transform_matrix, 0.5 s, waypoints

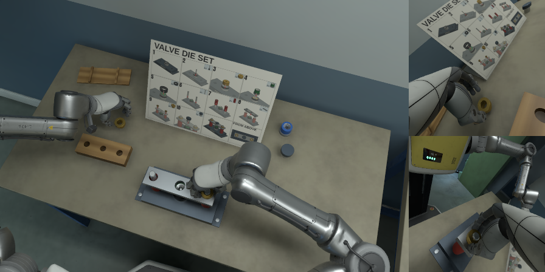R 446 -131 151, 0 1 -100, -27 96 1, 29, tips 15 27 134, 26 73 136, 7 72 135, -11 47 60. L 646 239 56, 0 0 -100, -85 53 0, 48, tips 13 -19 134, 25 -82 135, 7 -83 135, -11 -44 71. Base. Camera 174 -203 1157, 40 11 -91, 26 -97 -1
right matrix: -0.964 -0.267 -0.003 0.446 -0.268 0.964 0.006 -0.131 0.002 0.006 -1.000 0.151; gripper: 0.029; thumb: 0.015 0.027 0.134; index: 0.026 0.073 0.136; middle: 0.007 0.072 0.135; ring: -0.011 0.047 0.060
left matrix: -0.530 -0.848 -0.001 0.646 -0.848 0.530 -0.002 0.239 0.002 -0.001 -1.000 0.056; gripper: 0.048; thumb: 0.013 -0.019 0.134; index: 0.025 -0.082 0.135; middle: 0.007 -0.083 0.135; ring: -0.011 -0.044 0.071
base: 0.000 0.000 0.000

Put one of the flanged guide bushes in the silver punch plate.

right matrix: -0.964 -0.267 -0.003 0.446 -0.267 0.964 0.006 -0.131 0.001 0.006 -1.000 0.147; gripper: 0.015; thumb: 0.015 0.049 0.128; index: 0.024 0.060 0.133; middle: 0.006 0.062 0.132
left matrix: -0.530 -0.848 -0.001 0.646 -0.848 0.530 -0.003 0.239 0.003 -0.001 -1.000 0.056; index: 0.026 -0.083 0.135
